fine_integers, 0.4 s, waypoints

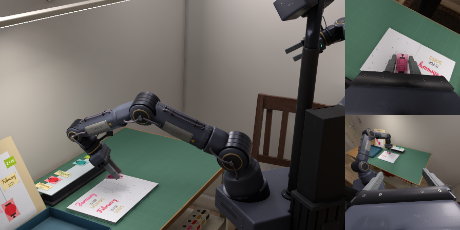R 326 -201 504, 32 82 -47, 93 -36 0, 110. L 379 522 87, -27 -57 -77, -90 43 0, 33. Base. Camera -1284 1041 984, 85 -38 -35, -40 -91 2
32577,-20087,50383,-18817,-12924,-11364,11000,37920,52204,8676,13435,-21326,4861,3349,0,0,0

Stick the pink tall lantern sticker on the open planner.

32569,-20088,50386,-18804,-12924,-11378,11000,35681,51109,6538,8828,-23054,3219,2268,23,-11,-5
